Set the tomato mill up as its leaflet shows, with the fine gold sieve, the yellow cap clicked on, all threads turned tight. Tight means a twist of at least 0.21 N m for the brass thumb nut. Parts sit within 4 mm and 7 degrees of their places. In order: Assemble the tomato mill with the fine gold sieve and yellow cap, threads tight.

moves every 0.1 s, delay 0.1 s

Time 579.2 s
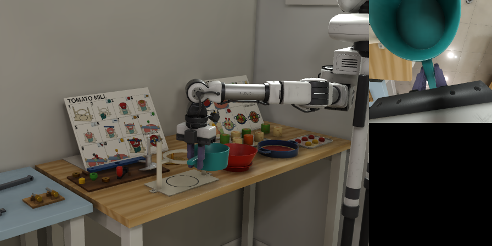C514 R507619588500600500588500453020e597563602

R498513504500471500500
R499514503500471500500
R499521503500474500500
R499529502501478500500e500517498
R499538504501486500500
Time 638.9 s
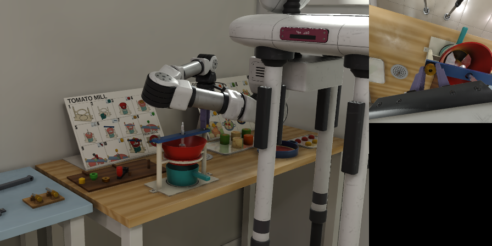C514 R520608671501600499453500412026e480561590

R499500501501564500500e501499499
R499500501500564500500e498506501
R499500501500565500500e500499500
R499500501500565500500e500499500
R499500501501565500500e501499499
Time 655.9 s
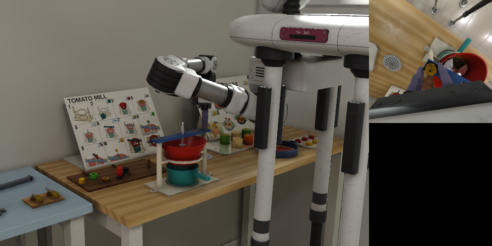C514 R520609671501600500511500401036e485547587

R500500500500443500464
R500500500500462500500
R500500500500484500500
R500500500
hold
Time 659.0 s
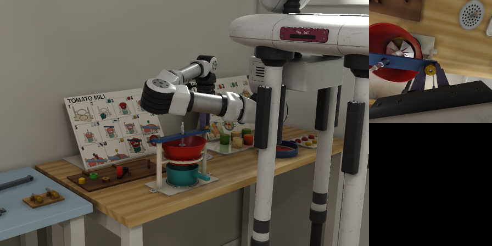C514 R520609671501600500562500578025e479564590

hold
hold
hold
R500500500500515500500
R500500500500525500500
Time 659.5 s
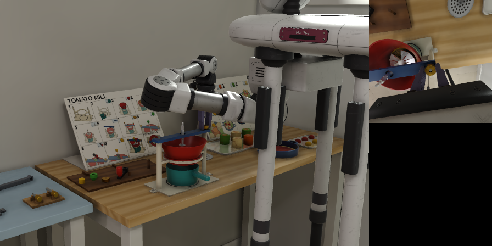C514 R520609671500600500572500569025e479562590

R500500500500522500500
R500500500499510500492
hold
hold
hold
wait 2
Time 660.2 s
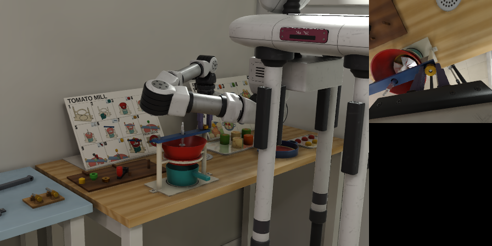C514 R520609671500600500586500551027e478565591

R500500500500501500519
hold
hold
hold
R498492499500498500500
R495479498500494500500e507476491
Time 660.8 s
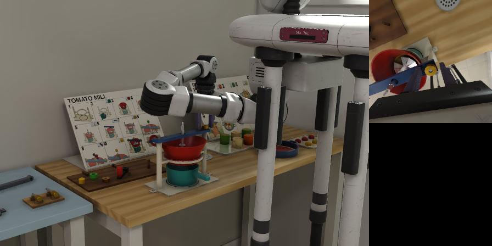C514 R520609671500600500586500550046e478565591

R486470496500482500500e515460482
R473471493500466500500e520461473
R462476490501453500500
R457482489501448500500e517485474
R457488489500447500500e514489479
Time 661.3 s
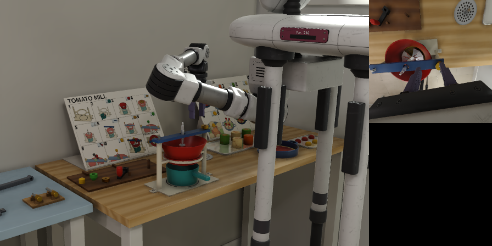C514 R510597668501600500558500581046e485551582

R458496489500447500500
R458506489500446501500
R458516489500447501500
R457523489500447501500e506500490
R457527489501447500500e503504493
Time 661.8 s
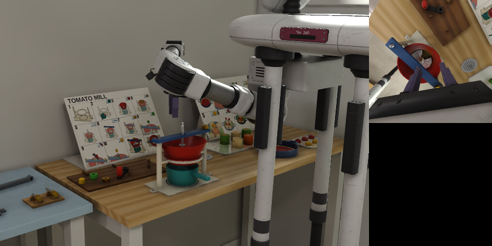C514 R486598663500600500461500592046e492546572

R457529489501447501500e499511495
R458530489500447501500e494519496
R458531490500447501500e493518499
R458532490501447500500
R458533490501447501500
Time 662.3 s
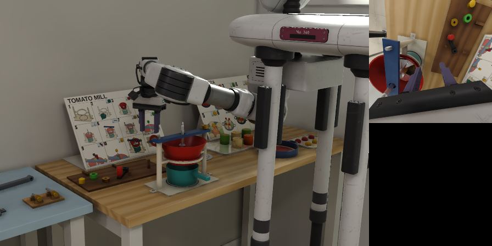C514 R465613658500600500403500524046e490553571

R458533490501447501500
R457534490500447501500
R457534490500446500500
R458534490501447500500
R458533490501448501500
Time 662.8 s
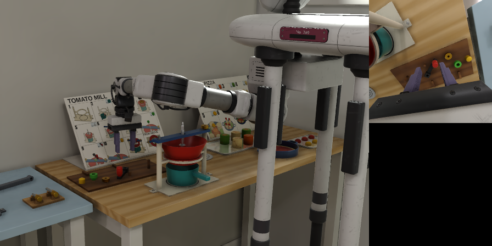C514 R445628653500600500417500444046e487557574

R465532492500456501500
R477527495500470501500
R489520498500485500500
R496509499
R499502501500499501500
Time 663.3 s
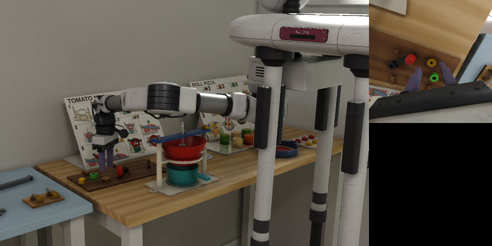C514 R431643650500600500467500406046e483564578

hold
hold
R500504500500497500500
R500509499500494500500
R500516499500492499500
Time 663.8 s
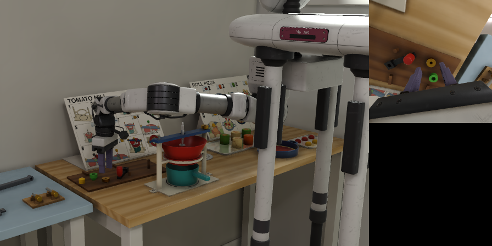C514 R430644650499600500471499404046e483564578

R500519500500493499500
R500520500500496500500
R500517500
R500511499
hold
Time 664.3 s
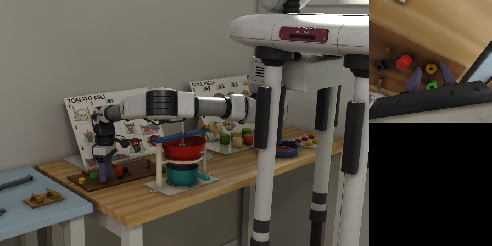C514 R430653650500600500478500402046e482569579

hold
R500500500500500500460
R500500500500500500460
R500500500500500500460
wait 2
R500500500500500500466
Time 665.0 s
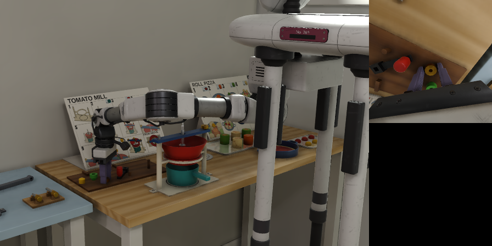C514 R430654649500600500478500402028e482569579

hold
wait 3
R502486500500498500500
R505473499500495500500
R514460496500486500500
R524458494500478500500
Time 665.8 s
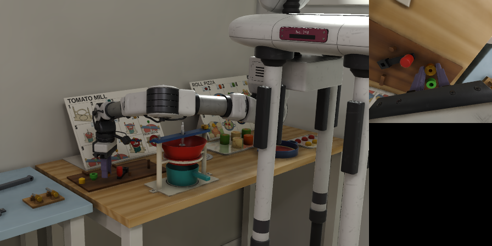C514 R432647649500600500483499401027e483566578

R530457492500471500500
R534458491500467499500
R536460490500465499500e522477478
R537461490500464499500e521488476
R536462490500464499500e520496475
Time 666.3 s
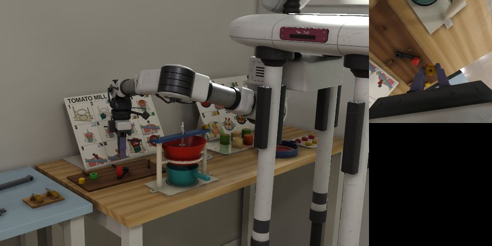C514 R449624644500600500541500409027e494550566

R536461490500463499500e519498477
R537461490500463499500e519499478
R538462489500463499500e519500479
R540468489500460499500e523491481
R541477489500459499500e528482483
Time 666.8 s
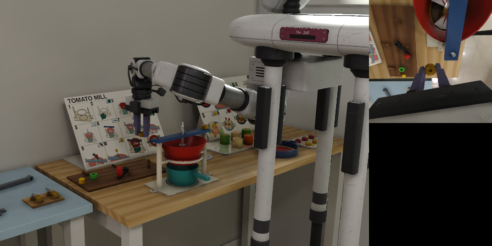C514 R466606639500600500584500446027e502548557

R537487490500464500500e525486486
R528495493500472500500e514502487
R515499496500484499500e503510492
hold
hold
